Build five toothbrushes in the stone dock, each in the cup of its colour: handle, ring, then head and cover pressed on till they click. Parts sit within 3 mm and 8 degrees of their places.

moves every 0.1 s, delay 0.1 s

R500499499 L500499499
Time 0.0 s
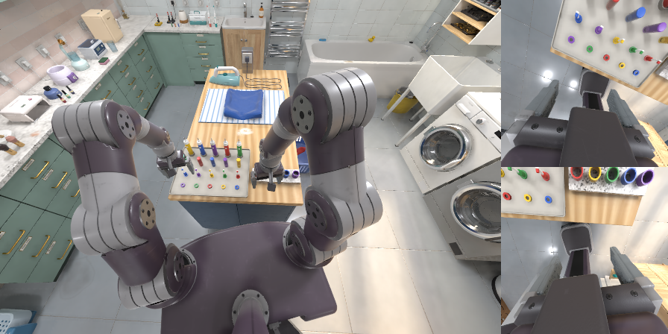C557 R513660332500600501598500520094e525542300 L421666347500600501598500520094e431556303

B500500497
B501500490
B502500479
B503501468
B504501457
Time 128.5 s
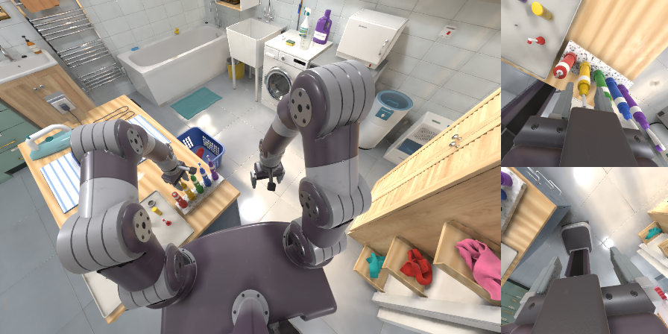C557 R513660332500600500598500520094e525540301 L420677340500600500535500594042e431565301

L496448494
L487458483
L478477472
L474504466
Re500500501 L473526465e484510493
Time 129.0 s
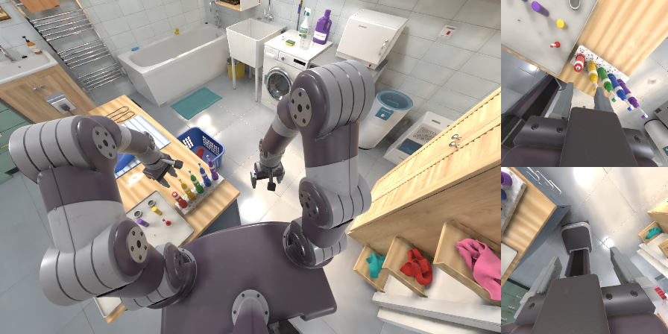C557 R513659332500600500598500520094e524540302 L413658333500600501535500594042e431552288

L475540468
L477545470
L480547472
L481547473
L482549474
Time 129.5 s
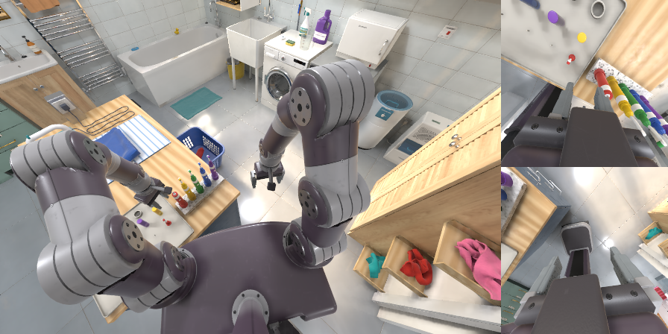C557 R513659332500600501598500520094e525540302 L401681318500600499535500594042e420561289

L483548476
L487542481
L492531487
Re501502497 L496517492e493512503
Re501502498 Le497506499
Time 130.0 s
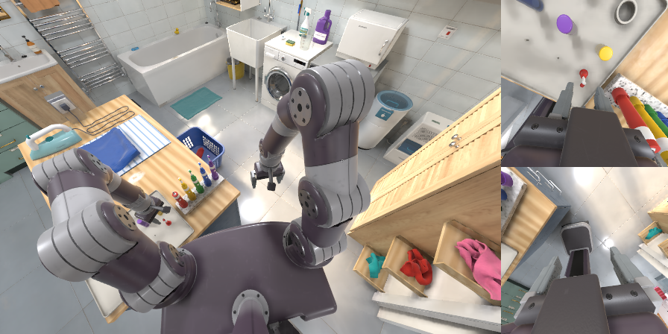C557 R513659332500600501598500520094e525540302 L394701309500600499535501594042e408577293

L501500498501499500500
hold
L501500499500500500500
L500499500
hold
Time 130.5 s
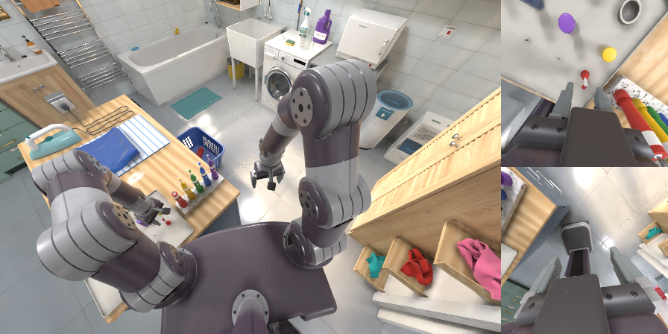C557 R513659332500600501598500520094e525540301 L394702308500600500535500594042e407578293

L501501499
L501512499
L501525500
L501535500
L501536499
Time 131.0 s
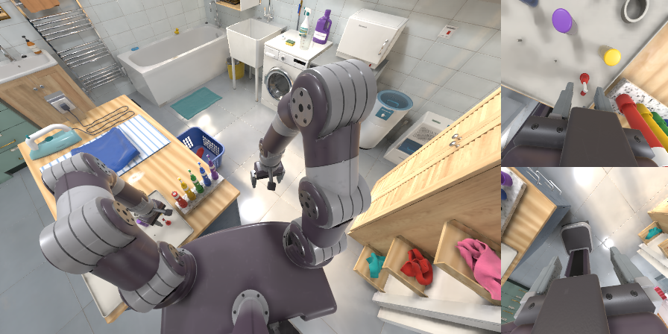C557 R513659332500600501598500520094e525540301 L393709309500600500535500594042e405583295

L501528499
L501519499
L501509499
hold
hold
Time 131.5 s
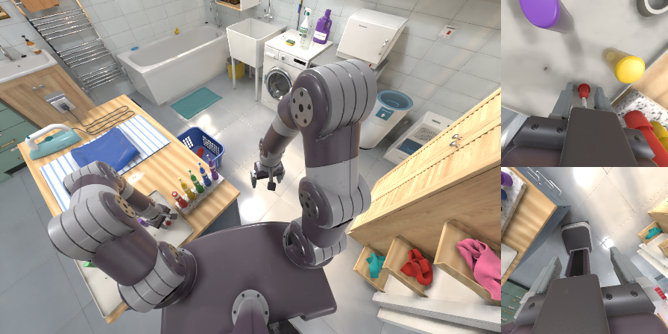C557 R513659332500600501598500520094e525540301 L394720308500600500535500594042e403595298

L501499499500500500460
L501499499500500500460
L501499500500500500476
hold
L501497499
L501483499
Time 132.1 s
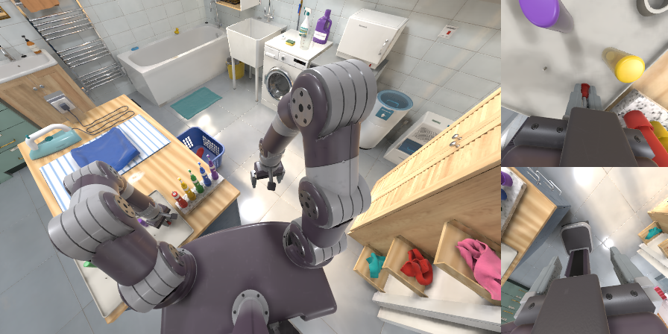C557 R513659332500600501598500520094e525540301 L394720309500600500535500594015e403595298

L501468500
L502454502
L503446503
L506443506
L510445510
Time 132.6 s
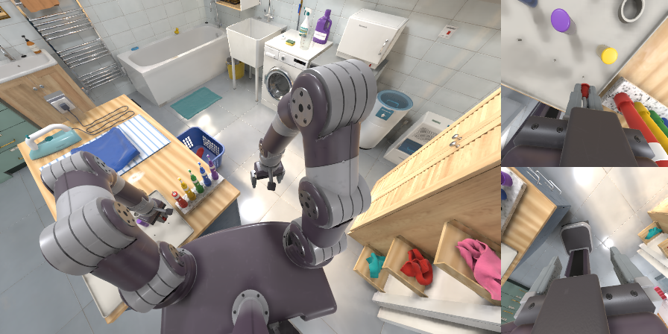C557 R513659332500600500598500520094e525540301 L394703309499600500535500594015e407579294

L514447517
L518452523
L523460530
L527469535
L526482533
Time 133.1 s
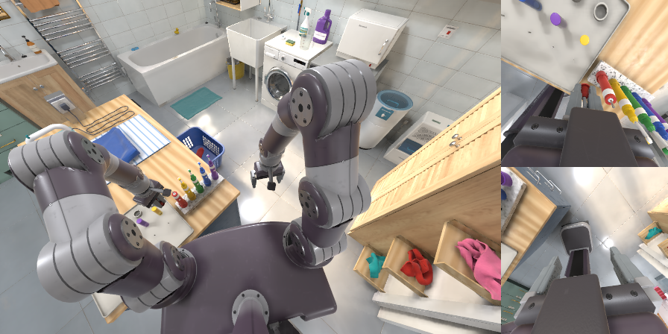C557 R513659332500600501598500520094e525540301 L402677320499600500535500594015e420560290

L522492526
L513497515
hold
hold
hold
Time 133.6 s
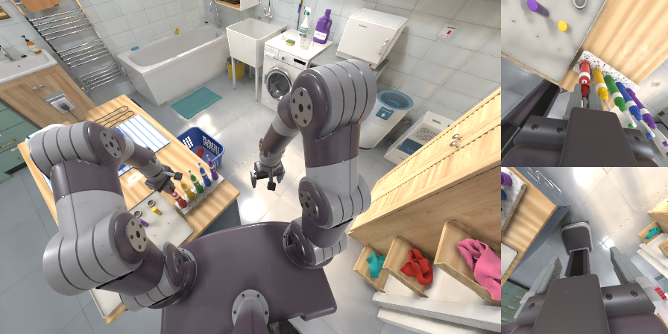C557 R513659332500600500598500520094e525540301 L411672330500600500535500594015e426559293

L500503499
L500507499500500501500
L501511499
L501512499
L501514498
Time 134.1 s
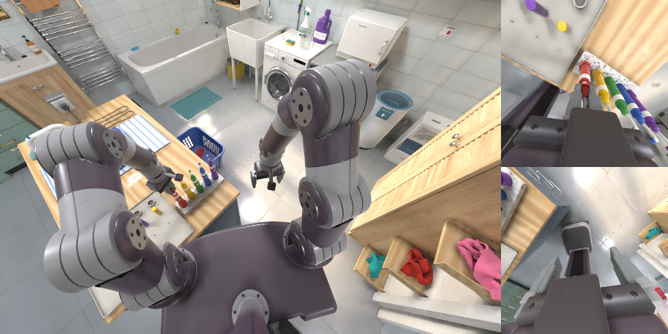C557 R513659332500600501598500520094e525540301 L411675330500600500535500594015e426561295

L501515498
L500512499
L500509498
hold
hold
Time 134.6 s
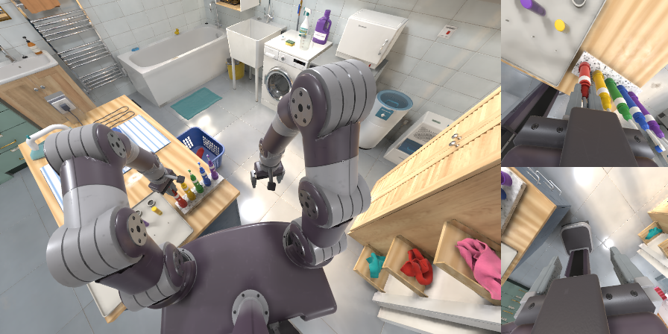C557 R513659332500600501598500520094e524540302 L410679331499600501535500594015e424563297

L500516498
L500521498
L500519498
L500514497
L500505498
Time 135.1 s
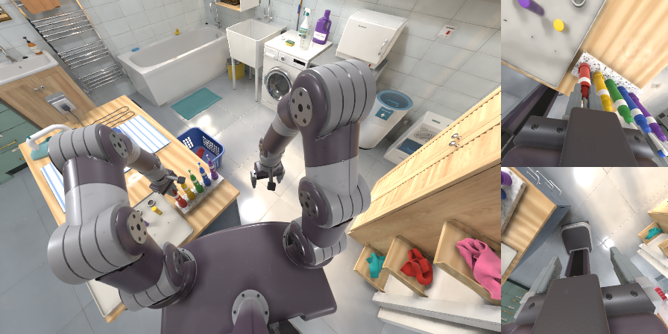C557 R513659333500600501598500520094e524540302 L410680332499600501535500594015e423564299

L500495498
L500493498
hold
hold
hold
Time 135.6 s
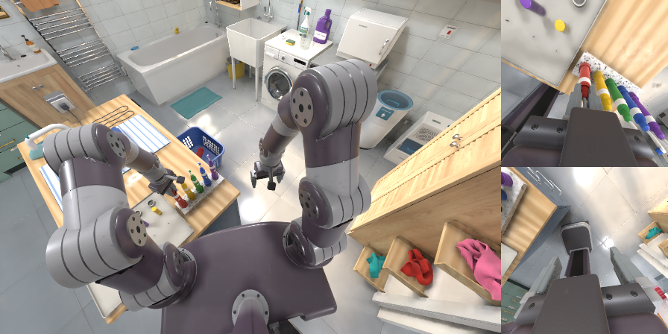C557 R513659332500600500598500520094e525540301 L411679330500600500535500594015e425563296

hold
hold
hold
L500503499
L501506499500500500527
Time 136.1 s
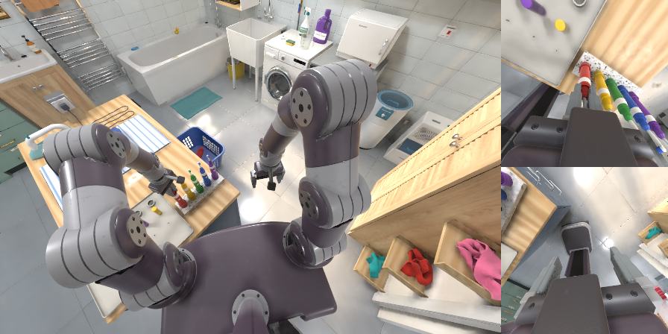C557 R513659332500600501598500520094e525540301 L411679330500600500535500594015e425563296

L501505499
hold
hold
L500496499
L500483499
